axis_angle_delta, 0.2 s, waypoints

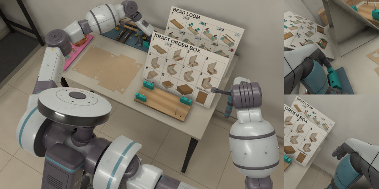R 546 -478 1127, 0 1 -100, 100 0 0, 119, tips 21 -14 152, 30 130 154, 6 130 155. L 905 113 848, 1 0 -100, -6 100 0, 44, tips 21 -14 154, 21 -102 155, 9 -55 93. Base. Camera -93 -442 2068, 45 28 -85, 47 -88 -5

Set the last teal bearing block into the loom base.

right position: -0.1 0.0 0.0; rotation: -0.96 -0.28 0.00 0.4; thumb: 0.0 0.0 0.0; index: 0.0 0.0 0.0
left position: 0.1 -0.1 -0.2; rotation: -0.07 -0.98 -0.19 0.1; gripper: 2.2; thumb: 0.0 -1.0 0.0; index: 0.0 1.0 0.0; middle: 0.0 0.0 -0.1
base: 0.0 0.0 0.0
